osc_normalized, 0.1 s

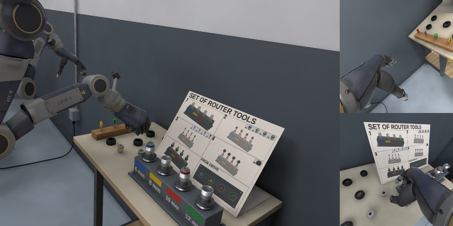R 440 -206 145, 35 33 -88, 69 -72 0, 25, tips 15 19 124, 15 75 125, 6 44 74, -10 40 66, -22 39 60. L 383 339 219, 0 0 -100, -98 19 0, 96, tips 15 12 123, 21 -106 124, 4 -106 125, -13 -107 122, -28 -104 102. Base. Camera -28 -929 529, 61 72 -34, 78 -61 11

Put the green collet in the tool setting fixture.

[0.010, 0.031, -0.049, 0.052, -0.065, -0.076, 0.48, 0.000, 0.000, 0.000, 0.000, 0.000, 0.000, 0.000, 0.000, 0.000, 0.000, 0.000, 0.000, 0.000, 0.000, 0.000, 0.000, 0.000, 0.000, 0.000, 0.000, 0.000, -1.00, 0.000, 0.000, 0.000, 0.000, 0.000, 0.000, 0.000, 0.000, 0.000, 0.000, 0.000, 0.000, 0.000, 0.000, 0.000, 0.000, 0.000, 0.000]
